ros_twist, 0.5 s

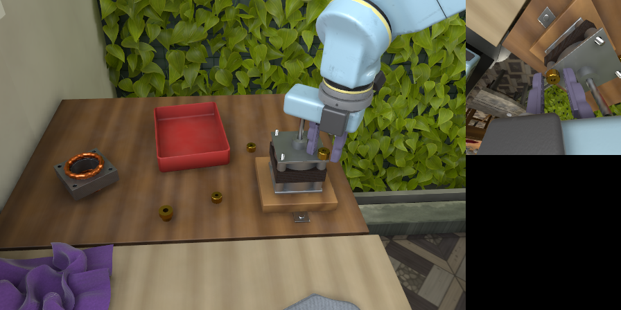R 441 -222 106, 0 0 -100, 84 -55 0, 26. Camera 618 214 463, -5 -77 -63, -100 6 1

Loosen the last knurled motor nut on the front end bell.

twist: {linear: {x: 0.019, y: 0.010, z: 0.001}, angular: {x: -0.01, y: 0.01, z: -2.01}}
gripper: {position: 0.026}
